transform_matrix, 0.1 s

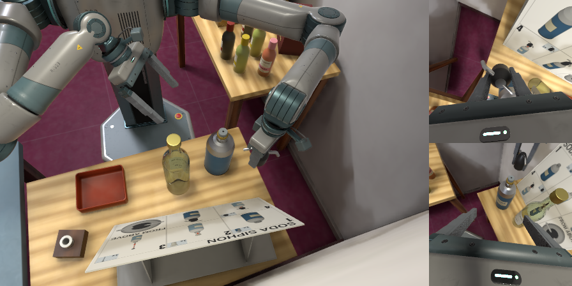R 401 108 274, 31 55 -77, 89 -45 3, 128. L 599 346 203, 0 0 -100, 58 -81 0, 49. Base. Camera 906 79 922, -46 18 -87, 24 97 8
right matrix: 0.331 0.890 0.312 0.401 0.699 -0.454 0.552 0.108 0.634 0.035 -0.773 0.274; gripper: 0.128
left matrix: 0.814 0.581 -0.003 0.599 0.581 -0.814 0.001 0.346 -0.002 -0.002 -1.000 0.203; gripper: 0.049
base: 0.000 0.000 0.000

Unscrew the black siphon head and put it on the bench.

right matrix: 0.289 0.933 0.216 0.432 0.758 -0.361 0.544 0.070 0.585 0.006 -0.811 0.275
left matrix: 0.948 0.317 -0.001 0.598 0.317 -0.948 0.003 0.346 0.000 -0.003 -1.000 0.133; gripper: 0.039
base: 0.000 0.000 0.001
